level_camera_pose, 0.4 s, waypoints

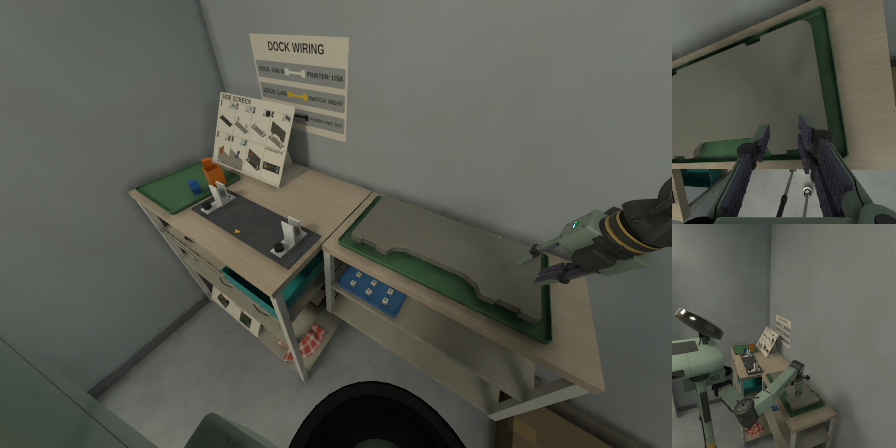R 412 376 281, -8 94 32, 68 29 -67, 36. Base. Head 23 42. Camera 1348, 0 67 74, 100 0 0
R603594320492594532568529433036 B500500500 E500500

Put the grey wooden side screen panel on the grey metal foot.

R603594321492594532568528433036 B508464506
